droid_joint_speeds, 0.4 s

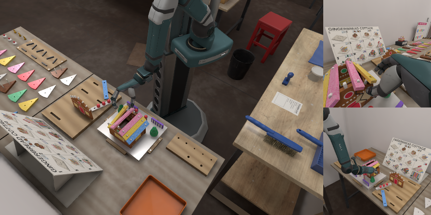R joints 82 36 136 -51 55, 165 -502 110, 55 -43 -71, -54 -84 8, 51, tips 15 14 124, 21 80 125, 4 80 125. Torso joints 632. Base. Camera 766 -730 941, -49 37 -79, 53 85 7

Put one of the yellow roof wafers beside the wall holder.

[0.08, -0.29, 0.02, 0.45, 0.05, 0.60, 0.000, 0.015, 0.000, 0.000, -0.020, 0.000, 0.000, -0.013, 0.000, 0.000, 0.000, 0.000, 0.000]
